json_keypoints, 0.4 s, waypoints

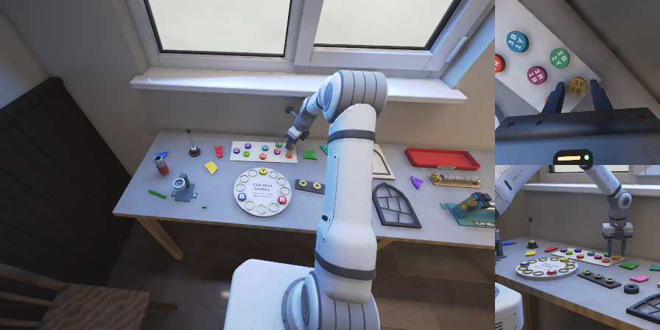R 706 51 794, 12 18 -98, 79 -61 -1, 41. Camera 1 161 1442, 64 9 -76, 14 -99 0
{"arm": {"points": [691.1, 29.9, 911.2, 681.7, 70.1, 794.4, 730.3, 32.5, 793.7]}}

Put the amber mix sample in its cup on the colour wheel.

{"arm": {"points": [690.8, 29.8, 903.6, 681.6, 70.1, 786.8, 730.1, 32.4, 786.2]}}
